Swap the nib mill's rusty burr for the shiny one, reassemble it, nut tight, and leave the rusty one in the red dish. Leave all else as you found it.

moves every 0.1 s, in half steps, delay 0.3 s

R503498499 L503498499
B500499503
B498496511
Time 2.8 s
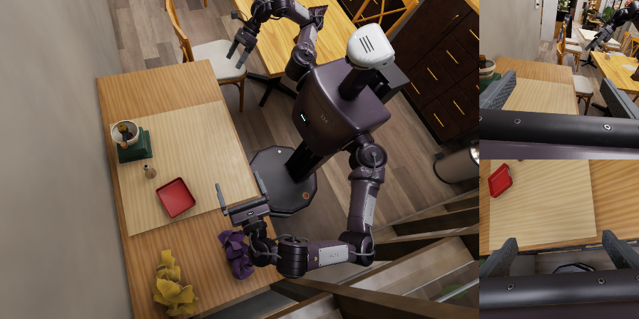C566 R512699443456573448469542585110e602688503 L515675306467507594594493534110e612694259

R502500501 B496491521
B495486532
L503498507 B494482541
B493478550
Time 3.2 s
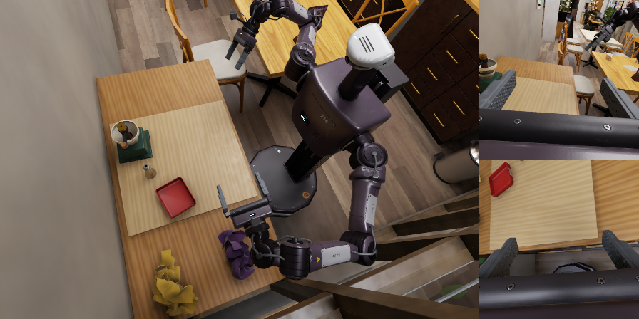C566 R510699441458573447467542585110e600688504 L517676304465507593593493536110e614694259

B492475558
B491472565
B491470570
B491469574
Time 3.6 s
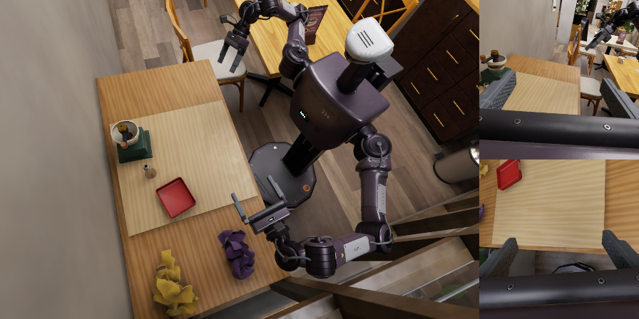C566 R503699435465573442456542579110e585688508 L528675300452507588587493548110e628694267

B490468577
B490467578
B490466577
B490467575
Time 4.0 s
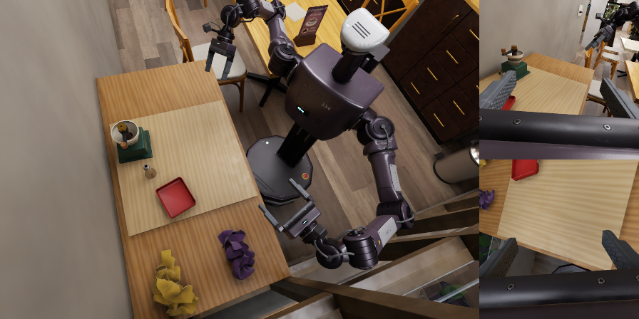C566 R493699422479573435440542568110e558688511 L546675296434507575575493566110e651694285

B490469572
B491472568
B492474562
B493477555
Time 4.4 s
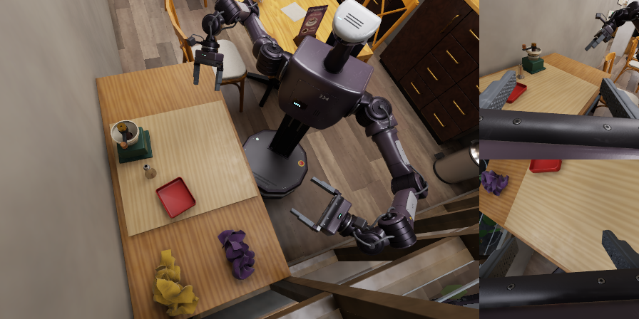C566 R485699406495573432426542552110e527688508 L567675296419507558557493582110e671694310

B493481546
B494484537
B496488527
B498493517
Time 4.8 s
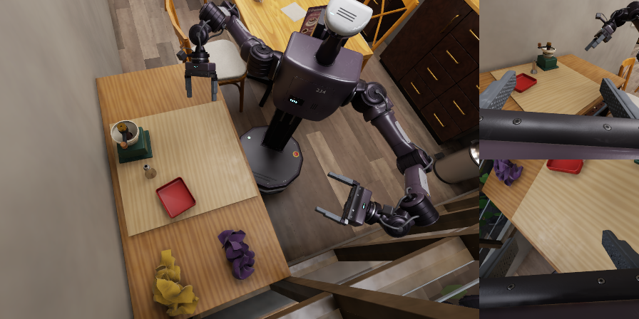C566 R482699392507573432417542537110e503688500 L583675299409507542541493591110e683694334

hold
hold
hold
hold
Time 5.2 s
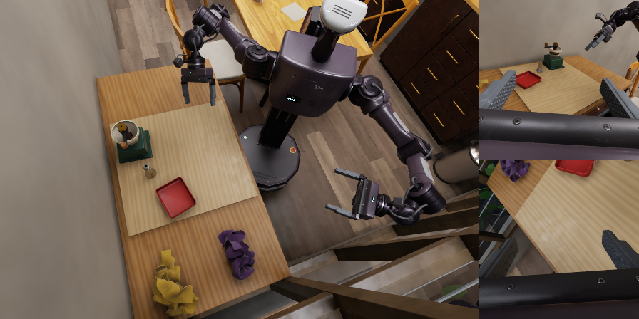C566 R482700387512573433415542531110e493688495 L588675302407507535534493594110e687694345

hold
hold
hold
hold
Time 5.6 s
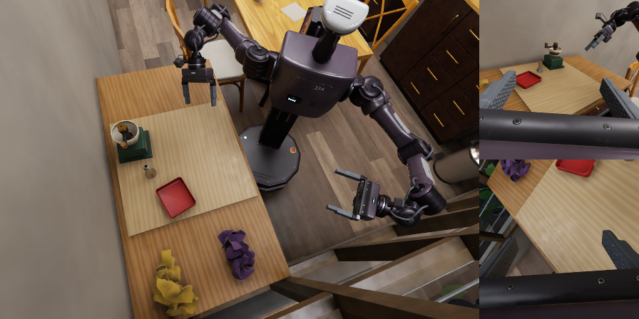C566 R482699387512573433415542531110e494688495 L589675301407507535535493594110e687694345

R502496501 L501496503
R501490503e498490499 L501490503e498492499
R501484503e498482499 L501482503e498482499
R502476504e498474499 L502474504e498474499
R503468502e498466499 L502468504e498466499
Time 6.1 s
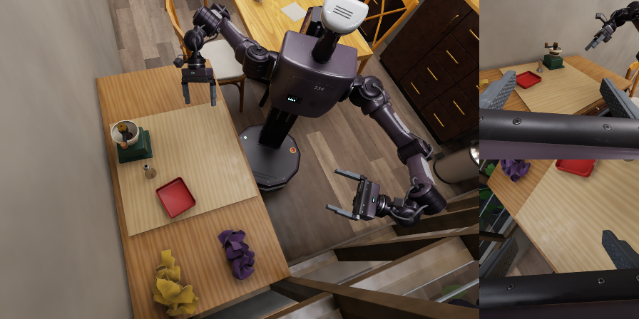C566 R482699387512573433415542531110e493688495 L589675301407507535535493594110e687694345

R502460501e498458499 L502460501e498458499
R502452501e495456497 L502454501e498456499
R501448503e492456494 L502450501e497456498
R501452503e493456495 L501452503e497456498
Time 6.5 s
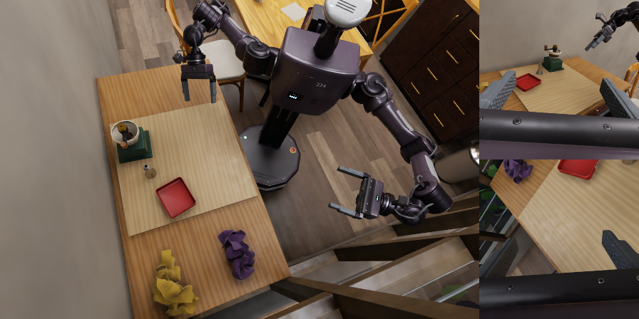C566 R482694387512573433415542531110e493682495 L589670301407507535535493594110e687689345

R501456503e497454498 L501454503e498456499
R502460501e498458499 L502460504e498460499
R502458501e498458499 L502458504e498458499
R503456502e498456499 L501454503e498456499
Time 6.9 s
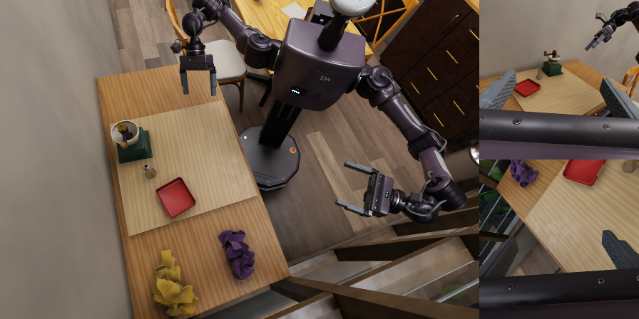C566 R482683387512573433415542531110e493673494 L589659301407507535535493594110e687679345

R502458504e498458499 L502458501e498458499
R501462503e497462498 L503462502e498462499
R501462503e497462498 L502462504e498462499
R501460503e497458498 L501458503e498458499
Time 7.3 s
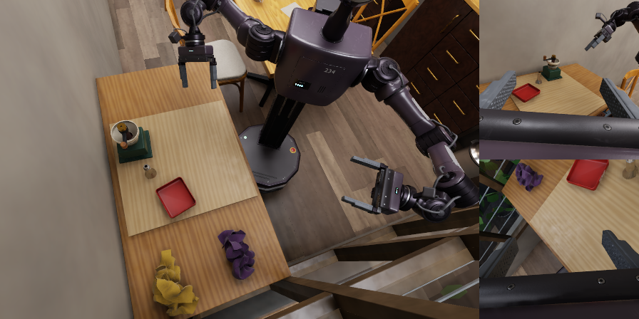C566 R482674387512573433415542531110e493663494 L589650301407507535535493594110e687670345

R502460501e498456499 L501458503e498456499
R502456501e498456499 L501458503e498456499
R502454504e497456498 L501456503e498456499
R501458503e498458499 L503458502e498458499
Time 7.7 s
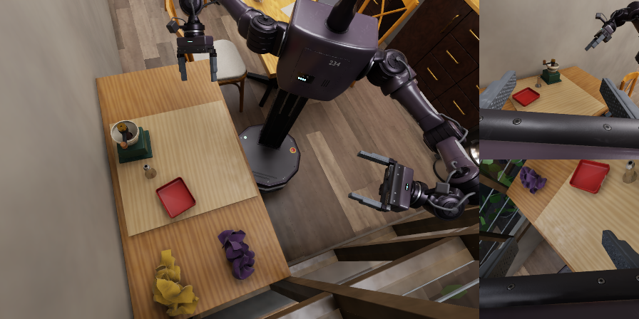C566 R482665387512573433415542531110e493655494 L589641301407507535535493594110e687661345

R502462501e498460499 L503460502e498460499
R502464501e497462498 L501462503e498462499
R501460503e497462498 L501460503e497462498
R501460503e497462498 L502462504e498462499
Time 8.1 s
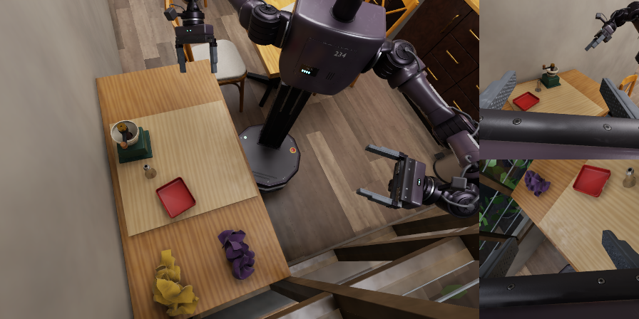C566 R482656387512573433415542531110e493645494 L589632301407507535535493594110e687652345

R502460504e497460498 L502460504e498460499
R503458502e497456498 L501458503e498456499
R502456501e498454499 L501456503e498454499
R501458503e498456499 L502456504e498456499
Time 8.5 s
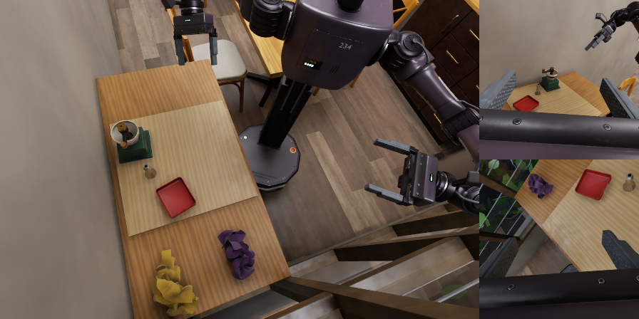C566 R482648387512573433415542531110e493637494 L589624301407507535535493594110e687643345

R501456503e497456498 L502456504e498456499
R502456504e497456498 L501456503e498456499
R502458504e498458499 L502458501e497458498
R502464501e498460499 L503464502e498462499
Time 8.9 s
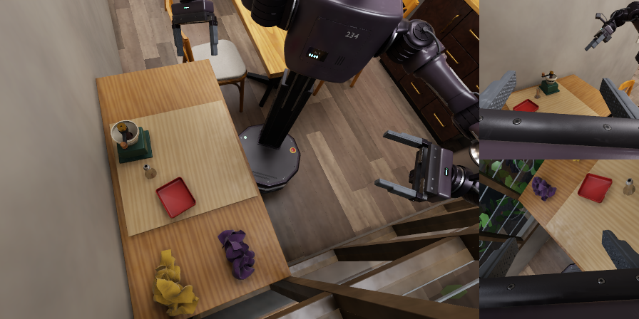C566 R482638387512573433415542531110e493628494 L589614301407507535535493594110e687634345

R502470501e500464500 L502470504e500464500
R502478504e502472501 L501480503e500472500
R502486504e500484500 L501488503e498484499
hold
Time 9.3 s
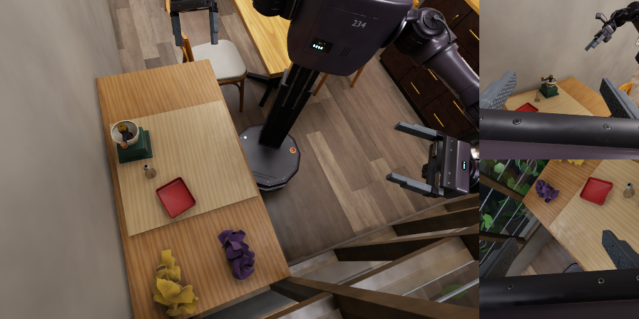C566 R482629387512573433415542531110e493619494 L589605301407507535535493594110e687625345

hold
hold
hold
R479520495494510501460
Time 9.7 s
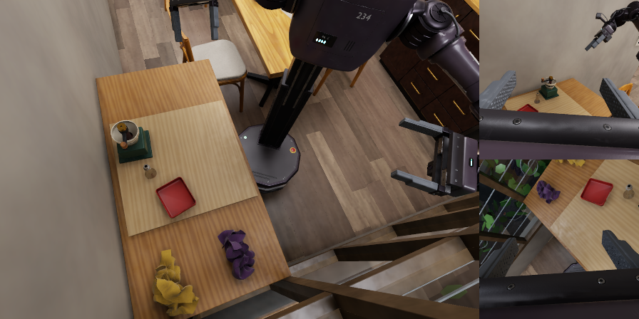C566 R482627387512573433415542531110e494615495 L589603301407507535535493594110e687621345

R453542487489520502460
R436558483486526503460
R426568480488530504460
R422574480493534507460
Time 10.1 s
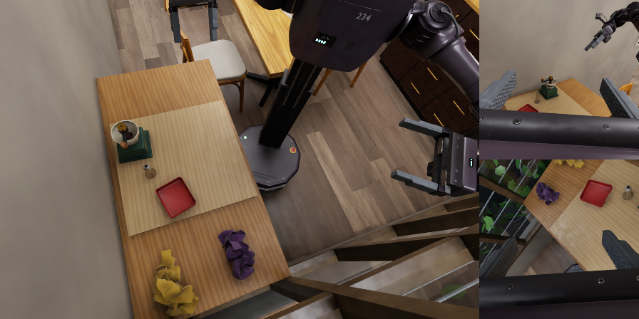C566 R480629386510572432416542533110e495616495 L589603301407507535535493594110e687621345

R420576481498534506500e492510494
R424576484504534505500e473504483
R424578484509534504500e459496479
R424578487513532502500
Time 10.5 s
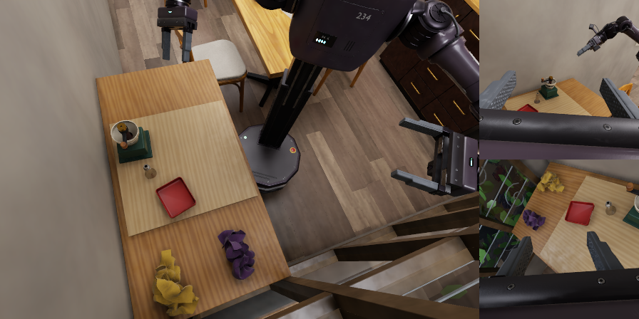C566 R465643381492566426423543547070e499621497 L589603301407507535535493594110e687621345

R426578488516532499500
R430576488519532496500
R435572492522530493500e426480432
R440566492524528490500e426484424
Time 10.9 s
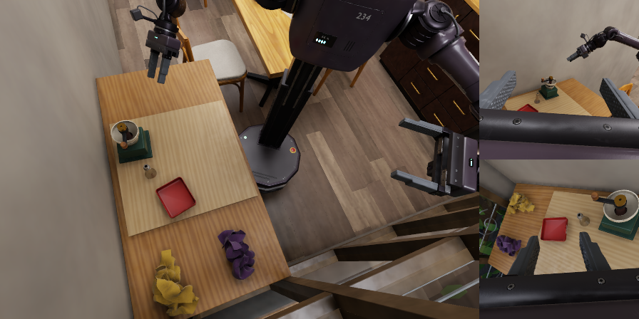C566 R448660377474570434436539566052e491620492 L588603301407507535535493594110e687621345

R445564491524526487500e431488416
R451560493523524484500
R453554494522522482500
R459552496524522480500
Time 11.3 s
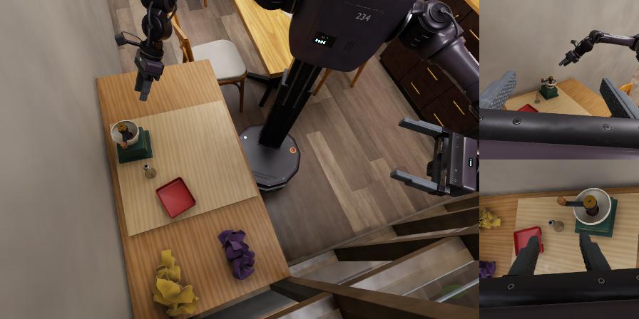C566 R433677374465581453455529584052e476615479 L588603301407507535535493594110e687621345

R462550495522520479500
R465548495520518478500 L505498503
R467544494520518475500
R469542496518518474500
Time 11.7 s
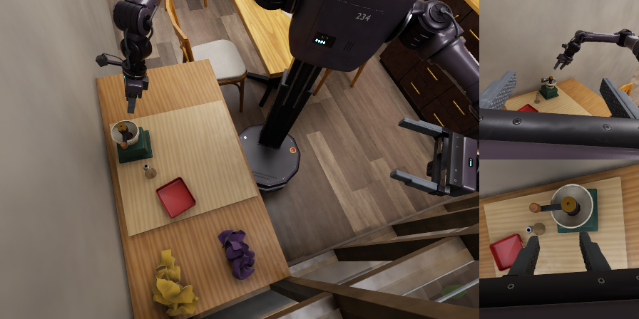C566 R422690372471592474474518595052e465613460 L588603301407507535535493594110e687621345

R471538497517516475500
R477530499512512479500
R484520499509510484500
R493508500506506492500
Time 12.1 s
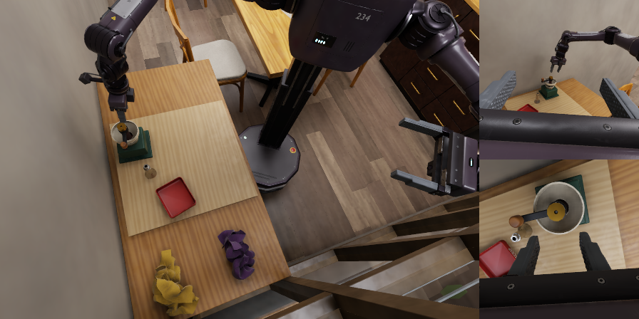C566 R414701370488599492490507599052e459612437 L588603301407507535535493594110e688621345

hold
hold
hold
hold
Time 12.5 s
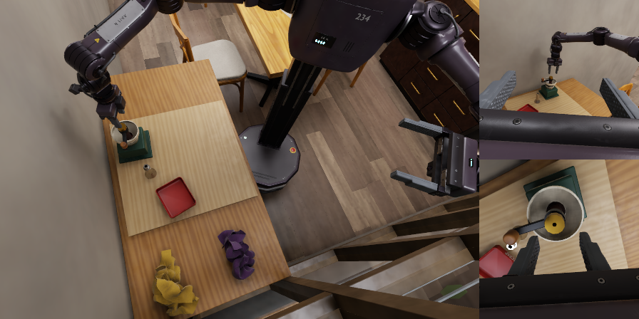C566 R410706369500600500497500600052e460614419 L588603301407507535535493594110e688621346

hold
R503498502
R505496503
hold
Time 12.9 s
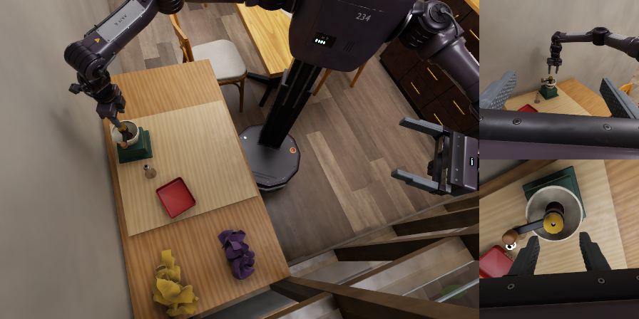C566 R410706369500600500497500600052e460614419 L589603301407507535535493594110e688621346

hold
R505496503
hold
R503498502500524500500
